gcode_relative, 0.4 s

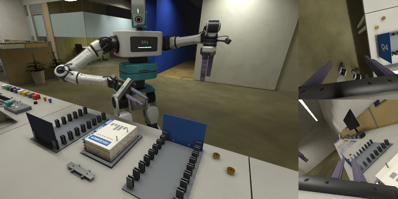R 474 -174 203, 92 33 -20, 10 -71 -70, 27. L 520 200 301, 0 0 -100, 49 -87 0, 128. Base. Camera 1130 -510 512, -81 45 -38, 48 87 1

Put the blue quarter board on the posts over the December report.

T1 G91 G1 X26.5 Y17.9 Z-3.2 A-14.0 B0.9 C8.8 S27.1
